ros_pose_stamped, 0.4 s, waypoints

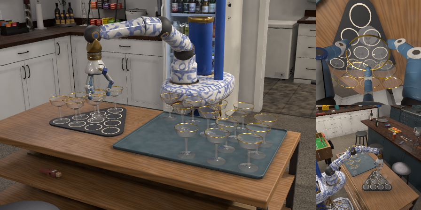R 639 -145 169, -1 -1 -100, 53 -85 0, 77, tips 0 -46 146, 40 23 147, -40 23 146. Base. Camera 1925 849 633, -84 -45 -31, -47 88 -2
pose: {position: {x: 0.6388, y: -0.1447, z: 0.1694}, orientation: {x: 0.961, y: 0.277, z: -0.006, w: 0.004}}
gripper: {position: 0.0769}
thumb: {thumb_x: 0.0000, thumb_y: -0.0463, thumb_z: 0.1463}
index: {index_x: 0.0403, index_y: 0.0234, index_z: 0.1465}
middle: {middle_x: -0.0405, middle_y: 0.0230, middle_z: 0.1465}
base: {forward: 0.0000, left: 0.0000, turn_left: 0.000}

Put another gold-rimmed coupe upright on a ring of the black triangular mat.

pose: {position: {x: 0.6400, y: -0.1759, z: 0.1397}, orientation: {x: 0.966, y: 0.259, z: -0.005, w: 0.006}}
gripper: {position: 0.0620}
thumb: {thumb_x: 0.0000, thumb_y: -0.0369, thumb_z: 0.1453}
index: {index_x: 0.0267, index_y: 0.0157, index_z: 0.1445}
middle: {middle_x: -0.0274, middle_y: 0.0158, middle_z: 0.1446}
base: {forward: 0.0001, left: 0.0000, turn_left: 0.000}
